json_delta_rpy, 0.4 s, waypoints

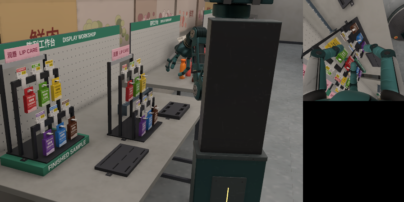R 479 177 339, 14 40 -90, -97 -13 -21, 59, tips 0 -38 153, 33 19 152, -33 19 152. Base. Camera -1119 249 700, 95 2 -32, 3 -100 3

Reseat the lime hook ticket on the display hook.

{"done": true}
